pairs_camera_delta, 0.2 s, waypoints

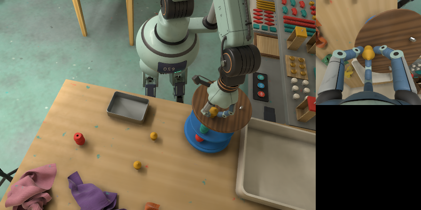R 190 20 797, -6 52 85, 84 -43 32, 27, tips 0 -21 146, 19 11 146, -19 11 146. Base. Camera 962, 6 -52 -85

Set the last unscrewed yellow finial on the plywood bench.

position x=+0 y=-2 z=-3 rotation rx=+1.7 ry=-15.1 rz=-24.7 grip=-15 thumb thumb_x=+0 thumb_y=+9 thumb_z=-3 index index_x=-9 index_y=-8 index_z=-5 middle middle_x=+11 middle_y=-5 middle_z=-5 | base forward=+0 left=+0 turn_left=+0.0
